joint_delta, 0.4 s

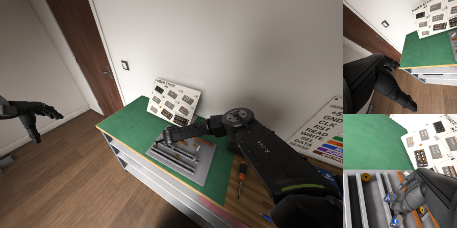R joints 82 16 -120 82 40 -51 95, 578 -34 52, 0 0 -100, 100 5 0, 18, tips 12 18 104, 13 61 105, 5 37 62, -8 33 56, -18 33 50. L joints 156 85 -129 127 86 -80 42, 425 332 403, 0 0 -100, -100 0 0, 81, tips 13 10 103, 18 -89 104, 3 -90 105, -11 -90 102, -24 -88 86. Torso joints 836. Base. Camera 138 -9 663, 75 -10 -65, -13 -99 0

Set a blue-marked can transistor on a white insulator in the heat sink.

R475493499475481512505501t500500500i500499500m500500500r500500500l500500500 B500500500
